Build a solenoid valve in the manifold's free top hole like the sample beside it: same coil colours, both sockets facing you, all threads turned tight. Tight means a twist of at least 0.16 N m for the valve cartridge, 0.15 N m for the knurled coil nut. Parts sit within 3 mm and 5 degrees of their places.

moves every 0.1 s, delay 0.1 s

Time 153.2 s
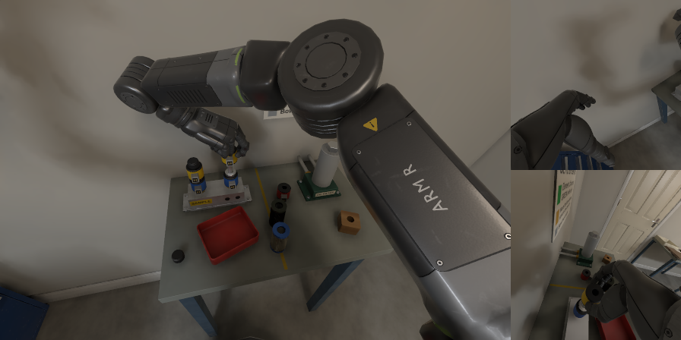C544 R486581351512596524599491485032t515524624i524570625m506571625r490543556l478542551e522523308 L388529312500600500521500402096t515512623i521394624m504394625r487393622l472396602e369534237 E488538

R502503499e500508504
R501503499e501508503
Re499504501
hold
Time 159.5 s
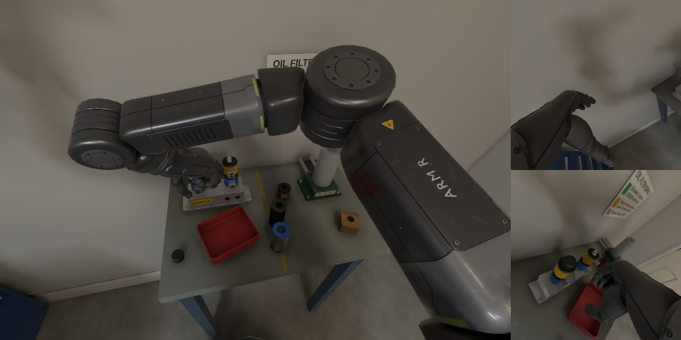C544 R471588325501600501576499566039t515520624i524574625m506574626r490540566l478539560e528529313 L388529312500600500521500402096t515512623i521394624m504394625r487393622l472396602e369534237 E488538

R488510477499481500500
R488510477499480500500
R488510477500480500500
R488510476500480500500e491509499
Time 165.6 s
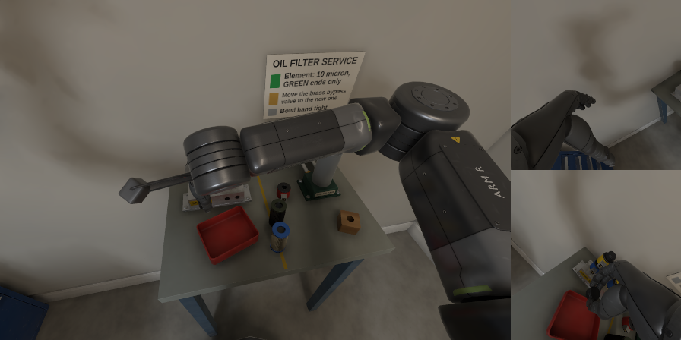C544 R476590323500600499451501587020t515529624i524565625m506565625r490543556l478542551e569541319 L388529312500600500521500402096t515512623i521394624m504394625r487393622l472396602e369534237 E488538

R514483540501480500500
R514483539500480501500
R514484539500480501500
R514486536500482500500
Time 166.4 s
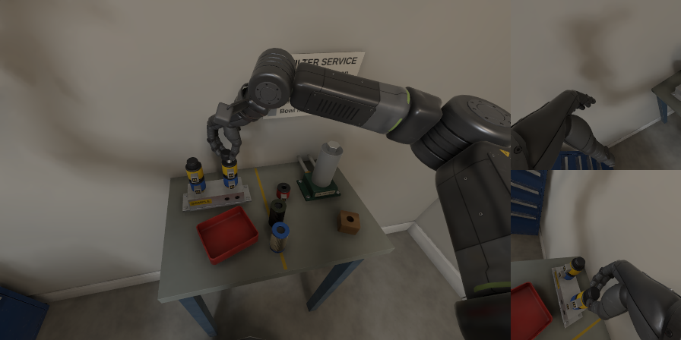C544 R485580349500600499418501558020t515529624i524565625m506565625r490543556l478542551e581544316 L388529312500600500521500402096t515512623i521394624m504394625r487393622l472396602e369534237 E488538

hold
R501499499
hold
hold
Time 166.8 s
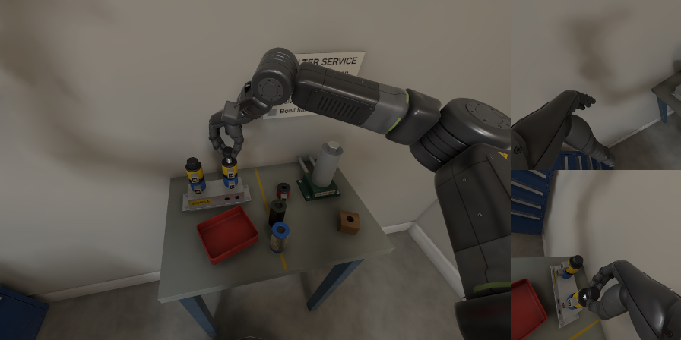C544 R486581351500600500416500555020t515529624i524565625m506564625r490543556l478542551e581545317 L388529312500600500521500402096t515512623i521394624m504394625r487393622l472396602e369534237 E488538

hold
R502500499
R502501498
R502503498e500499500
R501504498e500499500
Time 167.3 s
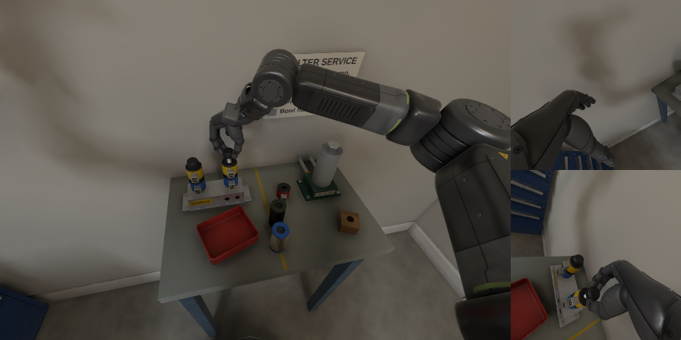C544 R486582351500600500416500555020t515529624i524565625m506564625r490543556l478542551e581545316 L388529312500600500521500402096t515512623i521394624m504394625r487393622l472396602e369534237 E488538

R501505498
R501505499
R501505499
R501504499
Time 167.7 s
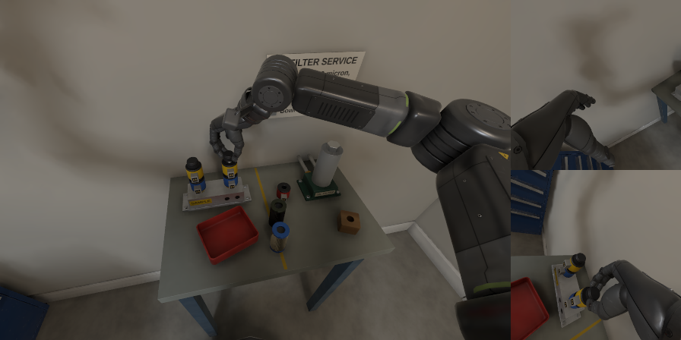C544 R486584350500600500416500555020t515529624i524565625m506564625r490543556l478542551e582545316 L388529312500600500521500402096t515512623i521394624m504394625r487393622l472396602e369534237 E488538

R501503499
hold
hold
Lm500501500
Li498500500m500515500r500508501l500501501
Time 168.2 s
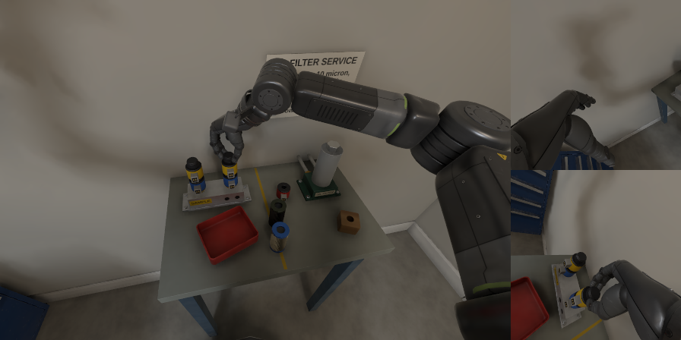C544 R486585350500600500416500555020t515529624i524565625m506564625r490543556l478542551e582546316 L388529312500600500521500402096t515512623i521394624m504394625r487393622l472396602e369534237 E488538

Li496500500m500547485r500538496l502520507
Li495500500m501555465r502563471l505552499
Lm502543453r502554450l507563471
Li498500500m502518464r502528451l505543452
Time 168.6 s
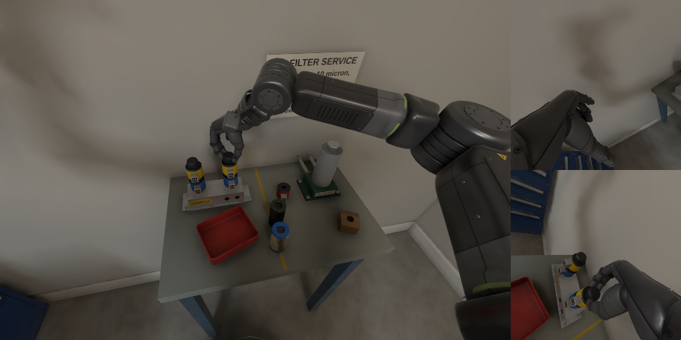C544 R486585350500600500416500555020t515529624i524565625m506564625r490543556l478542551e582546316 L388529312500600500521500402076t515512623i517395624m505446602r488446607l475433608e369534237 E488538

Lr501505472l502514460
Lm501501494l500500484
Lr500500497l501500498
R501501499499502500500 L502499500t500495501i500505501r500500498l501500497
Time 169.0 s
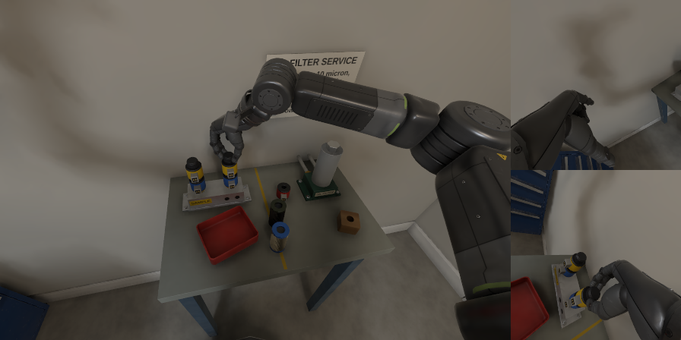C544 R486585350500600500416500555020t515529624i524565625m506564625r490543556l478542551e582546316 L388529312500600500521500402072t515512623i516395624m506456575r490460568l478462563e369534237 E488538

R501501500499507500500t502514496i499494499 L504500501500501501500t500489501i500511501
R500501501500515500500 L510505506501502503500t500488501i500511501
R500501500500523500500 L519511512502504506500t500487500i500512500
R500501500500535499500 L528519518502505509500t500488500i500513500
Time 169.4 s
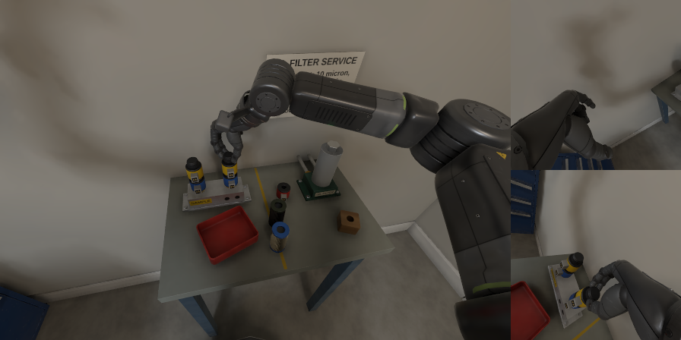C544 R486585351500600499424500565020t515529624i523564625m506564625r490543556l478542551e581545317 L390531313498600501519501402055t515501624i516406625m507456575r490460566l479461560e369535238 E488538

R501501500500547499500e475484505 L535526523503507511500t500487500i500513500
R501501500500555499500 L536533524503509512500t500486500i500513500
R501501500500558500500 L531538522502509513500t500488500i500512500
R501501500501560499500m499495499e450488505 L521543519500508514500t500490500i500505500
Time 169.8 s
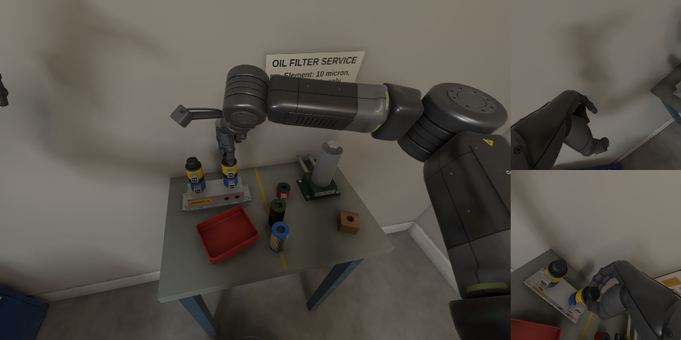C544 R486585351500600499476501597020t515529624i523564625m506564624r490543556l478542551e573540318 L402542322483598505509506401031t515485624i516422625m507456575r490460566l479461560e370537243 E488538

R501501500501560499500e445486502 L508547517499505514500t500493500i500504500
R501501499500560498500e443476496 L494548513497503514500t500498500i500503500
R501501499500560499500e442466489 L481547509495500515500t500502500i499500500
R501500499500555499500e447464483 L476542505493499516500t500497499i500505499m500500499
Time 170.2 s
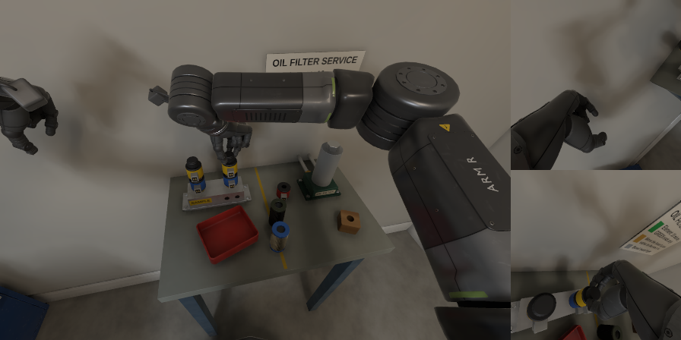C544 R486584351500600499561501579020t515529624i523564625m505564625r490543556l478542551e548530318 L402562329462592503501503400021t515478624i516428625m507456575r490460566l479461560e371543247 E488538

R502500499501545499500e457477485 L478537502493499517500t500498500i500501500m499500500e500506501
R502500500500521499500t501507498i500497499m500497499e478486490 L492530502495502516500t500496500i500504500m500500499
R502500500500489500500t500499500i500499500m500499500 L511521503497506515500t501492499i501508499m500500497r500499498l500499498
R502500500500462501500i500501500m500501500 L531516503499511513500t500499500i500501500m500501500r500500501l500499500
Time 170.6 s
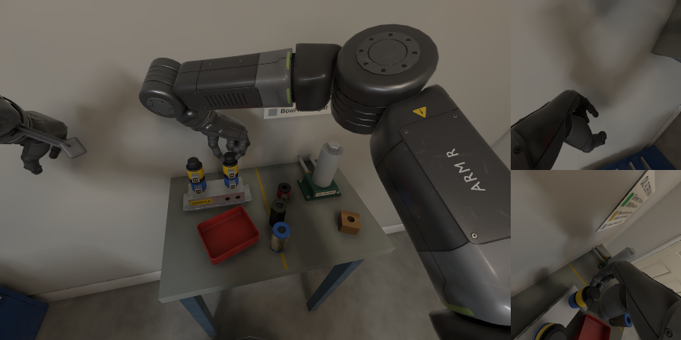C544 R486585351500600499585500553020t515529624i524565625m505565625r490543556l478542551e538524314 L396574330445584497501497400017t515476624i515431625m506456574r490460566l479461560e372545248 E488538

R502500500500446501500t500498500i500502500m500502500e544490502 L546508503501515511500t499502500i499497500m500500501r500500501
R502499499500440501500t500498500i500503500m500503500 L555504501503518508500t499505501i499495501l500500501
R502498498500438500500t499498500i500503500m500503500e555500501 L558503498503519506500
R501497498500438501500i500503500 L558503495503520505500
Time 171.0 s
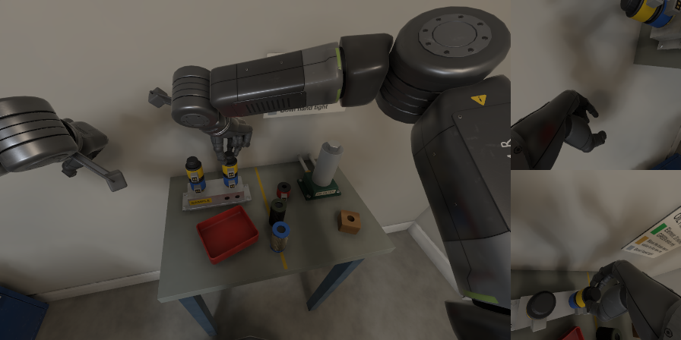C544 R486585350500600499531501595026t516525624i524567626m505567625r490543556l478542551e552520314 L413577331435575511480497402018t515476624i515430625m506456574r490460566l479461559e375546256 E488538

R500498499500438501500r500499501l500500501e554511498 L557504493503520504500
R501499500500441501500r500498504l501498503 L553506491502519504500
R501498500501446501500m501501500r500499503l501498505 L547506491502517503500e512499517
R501498500500451502500t500503500i500497500m501498500r500498509l501498508 L541506491502516503500
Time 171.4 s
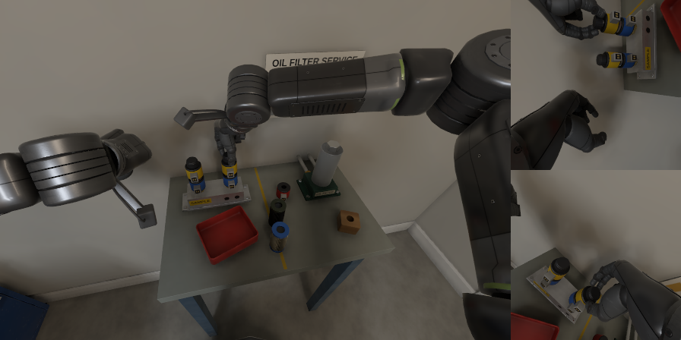C544 R486585350501600499452502588029t515525624i524569626m505569625r490541558l478541553e572524314 L434579330436570531456499410019t515477625i515430626m506456574r490460566l478461559e380547264 E488538

R500498500500454502500t500505500i500494500m501495500 L540508490502517503500
R500498500500457501500t500505500 L541509488502518503500
R500498500501482501500t500502500i500499500m500499500l500500501 L542510488502519503500
R501499499500515500500t500507498i499498499m500499499r500500499l500500498e497487497 L539510489502518503500
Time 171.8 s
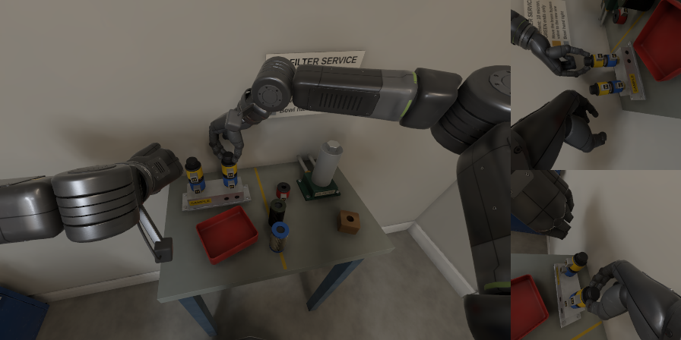C544 R485585351500600499411501546023t516527625i524565626m506565626r490540566l479539560e581534314 L452583326443566549434498425019t515477625i515430626m506456574r490460566l478461559e386548271 E488538

R501499498500539500500t500513496i499496498m500496498r500500497 L535509492503517504500
R500499499500546500500t500509497m500497498l501500497e482479499 L531508493504516503500e510504510
R499498500501548500500t501509498i499493498m500494498r500500497l501501497 L528508496504515503500e508504508
R499498500500554499500t502510497r500500497 L530508499506516503500e508506508
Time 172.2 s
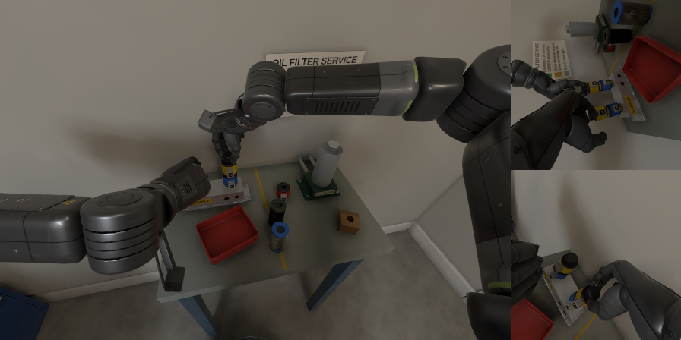C544 R486585350500600499443501582021t514529624i524566625m507565625r490540563l479539557e578527313 L464586324451562562420498439019t515477625i515430626m506456574r490460566l478461559e389550275 E488538

R500498500500559499500t502511498l501501498 L532508501507517503500
R500498500500561499500t502513497r500500497l500500498 L532507504509517503500
R500498500501560499500t502515496i499493498l500500498 L531506507511516504500
R500498499501556499500r500501497l500500498e446498499 L530505510513515504500
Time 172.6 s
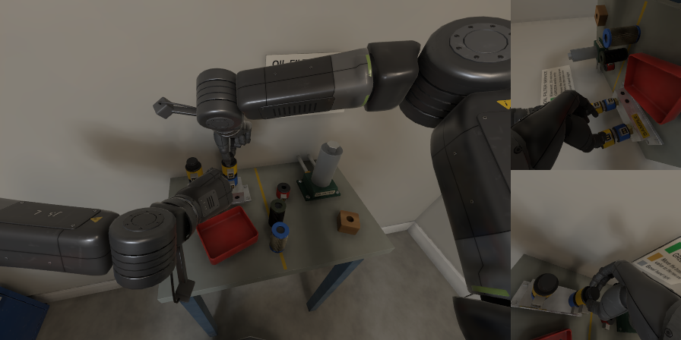C544 R486585351500600499517501599021t514528624i524564625m507564625r490540560l479540554e562521315 L477589326464553577409499459019t515477625i515430626m506456574r490460566l478461559e394553279 E488538

R500498499501544500500t502511497i499496499m500497499r500500499 L528505511514514504500
R501498500500510500500t501503500i500499500m500499500r500500501l500500501 L524503510513512503500
R501498500499475500500t501499500i500501500m500500499 L518502508511509503500e507506505
R502498500499451501500t501498500i500502500m500501500e544498500 L512500505507505502500e504503503
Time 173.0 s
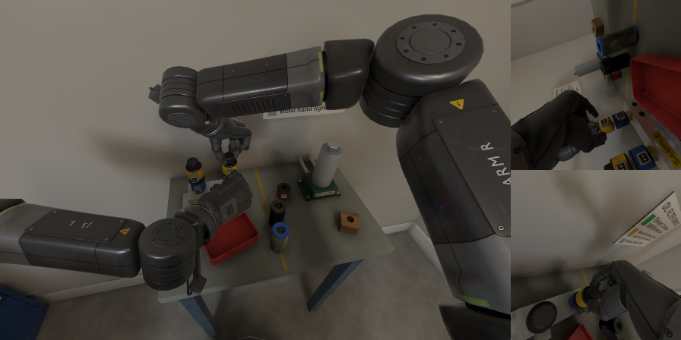C544 R486585351500600500552500585022t514528625i524565625m507564625r490540559l478540554e548521314 L487591331477536590403500475019t515477625i515430626m506456574r490460566l478461559e398558282 E488538

R501499499499442501500t500498500i500503500m500502500 L507500503504503501500e502503501
R501499498500439501500t499498500i500503500m500503500 Le500503499
R501500498500439501500
R501499499500442501500t500499500m500502500r500500502l501500501
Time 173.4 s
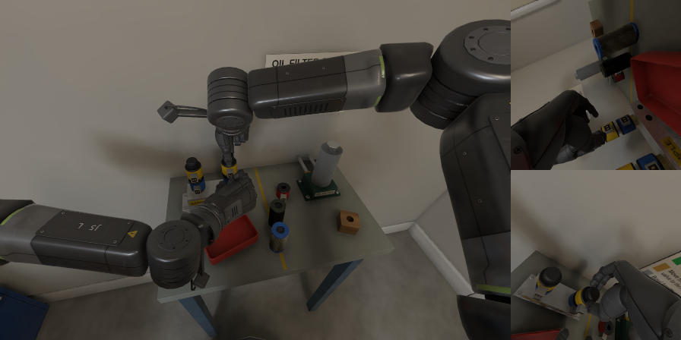C544 R485585351501600499479501598027t514525625i524568625m507567625r490540560l478540554e565522314 L490591332480531593402500479019t515477625i515430626m506456574r490460566l478461559e399559283 E488538

R500499499500447501500t501502500r500500506l501499504e533523499
R500499499500451501500t501506500i500496501m500496501l501499505
R500499499500453501500i500496500m500496500l500499504
R500499500500463502500i500495500m500495500
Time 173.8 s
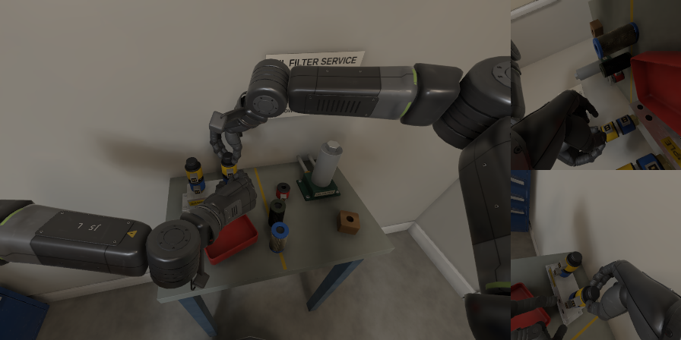C544 R486585350501600499420501560024t515528625i524567626m507567626r490540565l479539559e579530314 L489591332480531593402500479019t515477625i515430626m506456574r490460566l478461559e399560282 E488538

R500499500500480502500t500505499i499498499m500498499
Rt500511497i499497499m500497498r500500498l500501498
Rt500515495i499495498m499496497r500500497l501500497
Rt499509497i499496499m500497499l501501497
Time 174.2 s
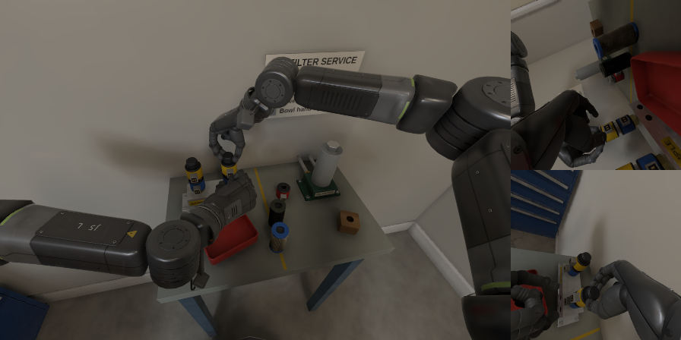C544 R486585351500600499408500538021t516529625i524566625m507565625r490540565l478539559e581537315 L489591332480531593402500479019t515477625i515430626m506456574r490460566l478461559e399560282 E488538

R499499499500503500500m500496499r500500497l501501497
R499498499500517499500t499509498r500500497e498484497 L500499500
R499499499500533499500l500500498 L499500502
R499498499500544499500i500496499r500500497l500500498e488475497 L498500505
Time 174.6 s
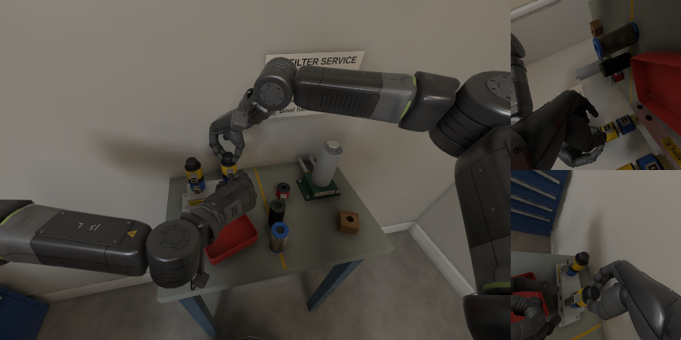C544 R485585350500600499414501551021t515529624i523565625m506565625r490540561l479540555e581535314 L489591332480531593402500479019t515477625i515430626m506456574r490460566l478461559e399559282 E488538

R500499499500547500500l500500498 L497502507500501500500
R500499500500550500500 L497503509
R500499500500556499500t502512497i499496499m500495498r500501498l500501498 L497503511
R499499500500560499500t502510497m500496498 L497503512
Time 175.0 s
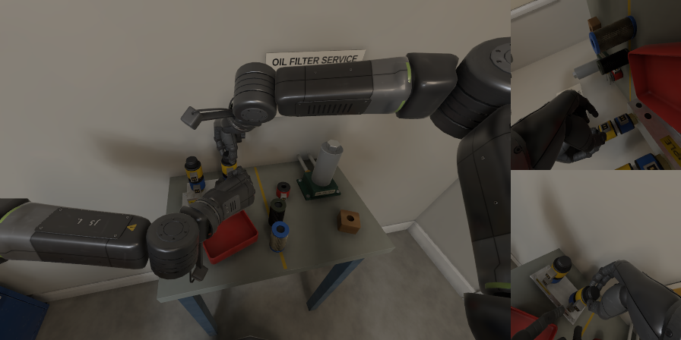C544 R486584350500600499461501592021t514529624i524565625m507565625r490540559l479540553e575526314 L489591335480531593402500479019t515477625i515430626m506456574r490460566l478461559e398559282 E488538

R500498500501562499500t502512497e443488502 L498503512
R500498500501561499500t502514496i499495498m499496498r499501499l500501499 L498503511
R500498500500562499500e443499498 L499503510
R501499500500560500500t503515496i499496499 L499503507
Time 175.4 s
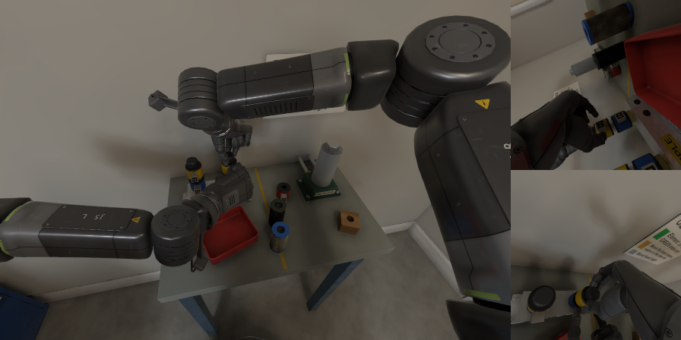C544 R486585351500600500541500591020t514529624i524564625m506564624r490541557l478542551e555522315 L488593340481531593402500479019t515477625i515430626m506456574r490460566l478461559e398560282 E488538

R501498500500555500500m500496499r500501499e455508496 L500501504
R501498499500533500500t502508498i500498499m500498499e471502495 Lt500493500i500505500e500496500
R501498499499498500500t500501500i500499500m500499500r500500501 L501498500
R502498500499467500500t500499500i500501500m500501500r500499501 Li500506500
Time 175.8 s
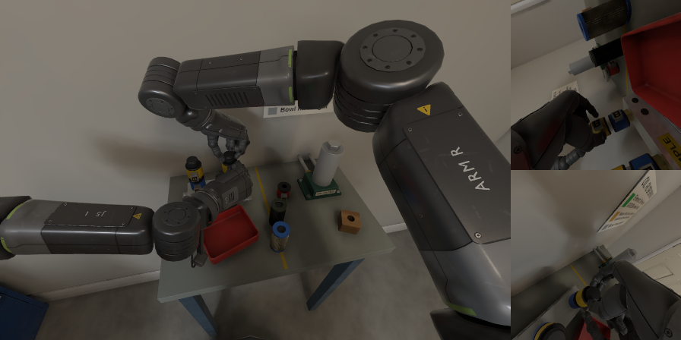C544 R486584350500600500585500553021t513529624i524565625m506565625r490542556l478542551e538523313 L488594342481531593402500479015t515474625i515432626m506456574r490460566l478461559e398560281 E488538

R502499500499448501500t500498500i500501500m500501500e541489502 Lt500495500i500506500
R502499499500441501500t500498500i500502500m500502500 Lt500495500i500506500
R501500498500439500500t499499500i500503500m500502500 Lt500495500i500506500
R501500498500438500500i500501500e557508501 Lt500499500i501506500
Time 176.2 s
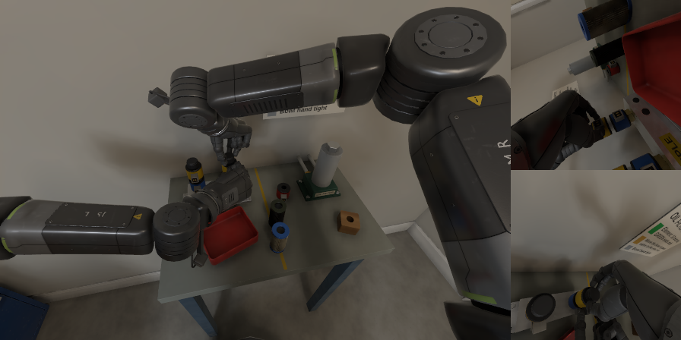C544 R486585351500600500533500594026t513525625i524566625m506567625r490541557l478542551e551520314 L487594342481531593402500480006t515468625i515438626m506456574r490460566l478461559e398560282 E488538

R500500499499438501500 Lt501495498i501506498r500500499
R501499499499440501500e551518498 Lt501489496i502510496m500500497r500500497l501500498
R501499499499445501500t501499500i500501500r500500502l500499502 Lt502483494i502513494
R500498499500451501500t502504500i500500501m501500501r500499509l501497508 Li502513495m500500497r500500497l501500497
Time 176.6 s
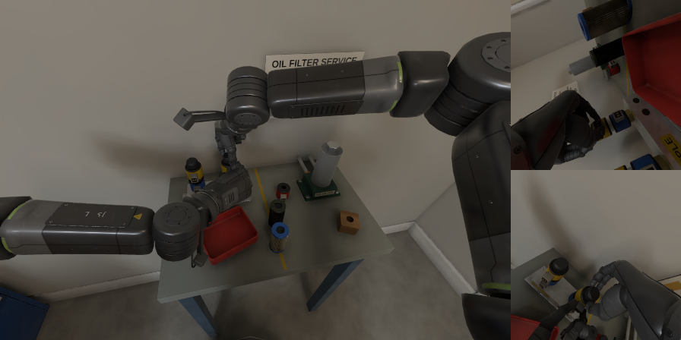C544 R486585351501600499454501589027t513525625i524567625m506568625r490541557l478542551e572525314 L487594342481531593402500480004t515467624i516440625m506456573r490460564l479461558e397560281 E488538

R500500499500453502500t502506500i500497501m501496501l501497508 Li502514495m500500497r500500497
R500499499500456502500i500496500 Lt501486496m500500497l501500498
R500499500500479501500t501503499i500499499m500499499e505509501 Lm500500497r500500497l500500498
R500499499500512500500t500508497i499497498m500498498r500501499l500501499
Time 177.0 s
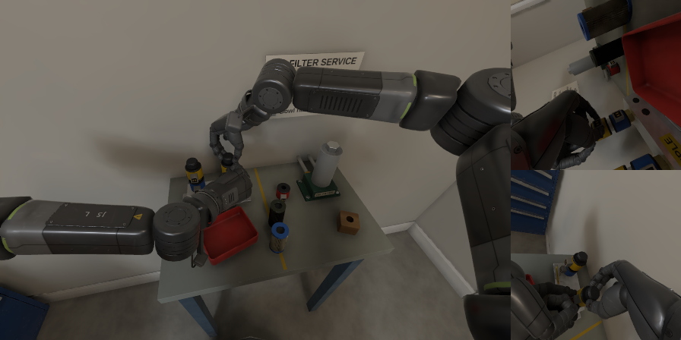C544 R486585351500600499411500546022t515528625i524566626m507565626r490540566l479539559e581534314 L487594342481531593402500479003t515467624i516440625m507456569r490460561l479461556e397560281 E488538

R499499498500536499500t500512496i499495498m500497498r500500497l501500497 Lm500500497r500499497l500500498
R499498499500545500500t500511497i499495499e485481499
R499498499500548500500t501509498r500500497l501500497 Lm500500497r500499497l500499498
R499498500500553500500t502510497i499495499m499496498r500500497
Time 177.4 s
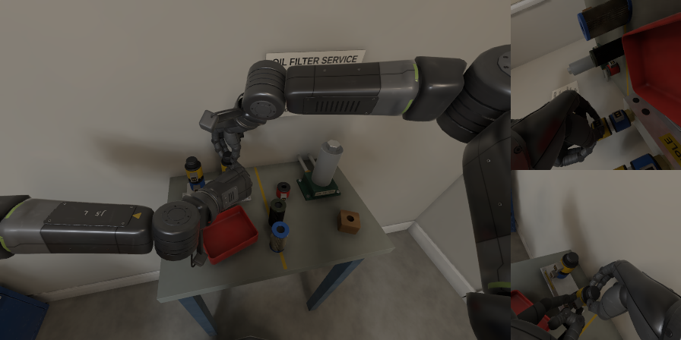C544 R486585350500600499440501580021t514530624i524566625m507565625r490540563l479539557e578527313 L487594342480531593402500479004t515467624i516440625m507456566r490459558l479460554e398560281 E488538

R499498500501559499500t502512497i499494499m499495498l500500498e453483503 Lm500500497r500499498l500499498
R500498500501562499500t502514496r500500497l500500498e444483501
R500498500501563499500l500500498
R500498500500562499500r500501497l500501498 Lm500499499r499498499l500499499
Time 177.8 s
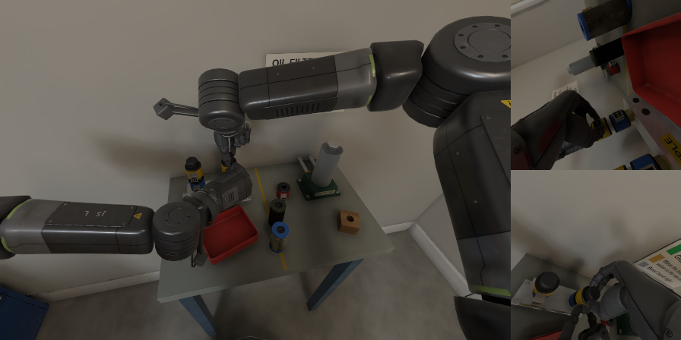C544 R486585350499600499514501599020t514529624i524565625m506564624r490540560l479539554e562521314 L487594342481531593402500479004t515467624i516440625m507456563r490458556l478459551e398560282 E488538

R501498500500561499500t503514496l500501498e445505498
R501498500500557499500
R501498500500546499500t503511497i499496499m500497499
R501498500500512499500t501504500i500499500m500499500 L501499499
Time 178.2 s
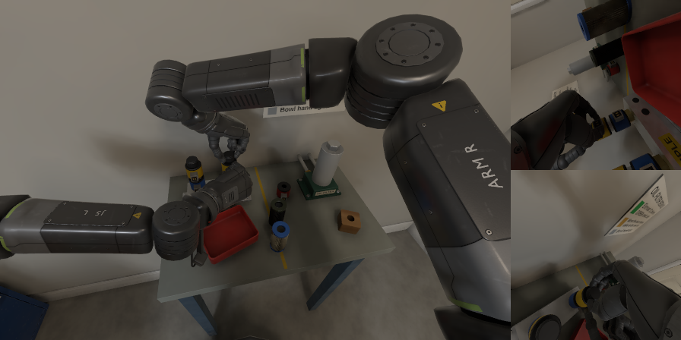C544 R486584350500600500580500560020t513529624i524565625m506564624r490541558l479540552e542522314 L488593342481531593402500479004t515467624i516440625m507455562r490457556l478458551e398559281 E488538

R502498500500478500500t500499500i500501500m500501500r500500501l500500501e516494501
R502498500499453501500t500499500i500501500m500501500
R502499499499443501500t500499500i500503500m500502500e548491502
R501499498499439500500t499499499i500503500m500503500
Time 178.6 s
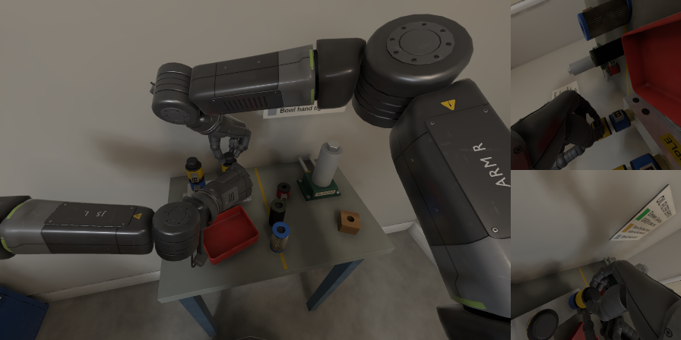C544 R485585351500600500558501581024t514526625i524565625m506565625r490541559l478540553e545522314 L487594342481531593402500480004t515467624i516440625m507455562r490457556l478458551e398560281 E488538

R502499498500438500500i500503500m500502500e557502500
R501499499500438501500t499499499
R501500499500438501500m500499500
R501500499500443501500e546521498
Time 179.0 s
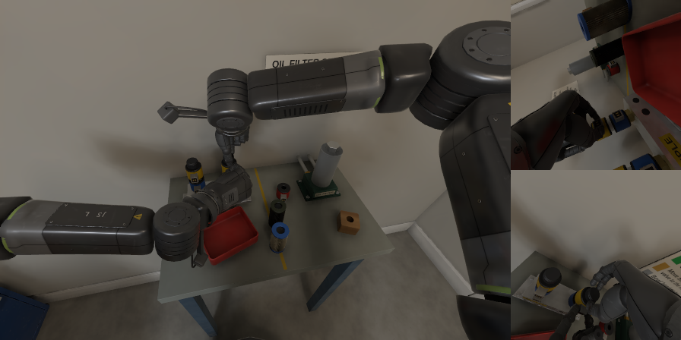C544 R485585351500600499480501598028t513525624i524569625m506568625r490541559l478540553e565522314 L487594342481531593402500480004t515467624i516440625m507455562r490457556l478458551e398560281 E488538

R501499499500447501500t501500500m501500500r500500502l500500502
R500498499500451501500t502503501i500495500m501497501r500499507l500499507
R500498499500453501500m501496501
R500499499500461501500t501504501i500495500
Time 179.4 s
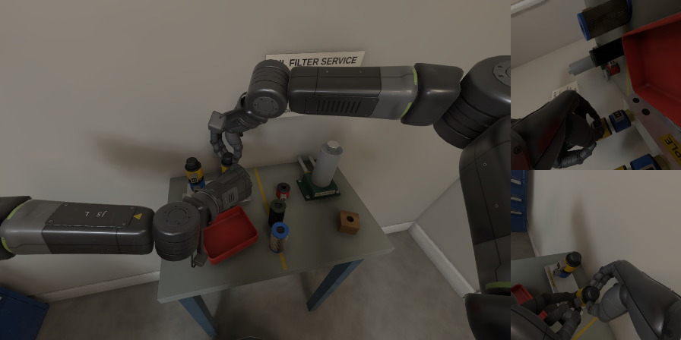C544 R485585350501600499417501555024t514527624i524566626m507565626r491540564l478539558e581533314 L487594342481531593402500479004t515467624i516440625m507455562r490457556l478458551e398560281 E488538

R500499499500478501500t501501500i500499500m500499500
Rt501506498i499497499m500497498r500501500l501500499
Rt501512496i499494498m499495497r500500497l501500497
Rt501514496i499493498m499494497 Lt502486495
